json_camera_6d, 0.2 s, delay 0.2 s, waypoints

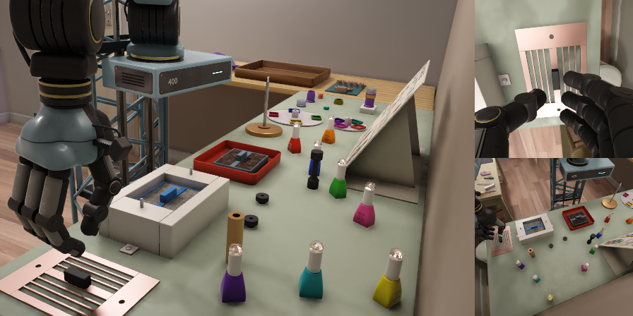R -223 96 583, -7 93 35, -57 25 -79, 20, tips 0 -22 176, 30 21 178, 0 21 178, -30 21 178. Camera 407, 6 -93 -36
{"arm": {"position": [-0.223, 0.096, 0.583], "rotation": [0.821, 0.255, -0.510, -0.566, 0.252, -0.785], "gripper": 0.020, "thumb": [0.000, -0.022, 0.176], "index": [0.030, 0.021, 0.178], "middle": [0.000, 0.021, 0.178], "ring": [-0.030, 0.021, 0.178]}}

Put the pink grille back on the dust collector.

{"arm": {"position": [-0.227, 0.131, 0.592], "rotation": [0.903, 0.204, -0.379, -0.425, 0.282, -0.860], "gripper": 0.021, "thumb": [0.000, -0.022, 0.176], "index": [0.030, 0.022, 0.178], "middle": [0.000, 0.021, 0.178], "ring": [-0.030, 0.021, 0.178]}}
